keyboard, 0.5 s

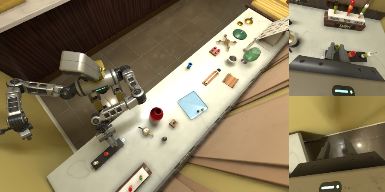R -726 935 95, -30 91 -27, -67 0 74, 45. L -163 927 42, 45 62 -65, -82 0 -57, 17. Base. Camera 1905, 3 92 38, 100 -4 0

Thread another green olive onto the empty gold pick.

L> f11 s1 x2
